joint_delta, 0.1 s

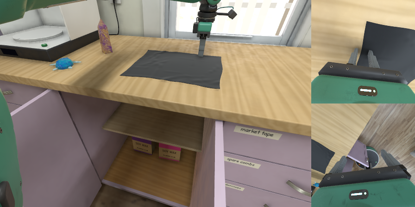R joints 109 13 -86 71 -75 104 -120, 642 -16 1156, 0 0 -100, 0 -100 0, 110. L joints 94 51 -102 65 96 -82 -32, 703 486 896, 0 -1 -100, -71 -70 1, 32. Torso joints 583. Camera 219 -20 1133, 36 71 -61, 88 -47 -2

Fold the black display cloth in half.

L496498500498499503499500
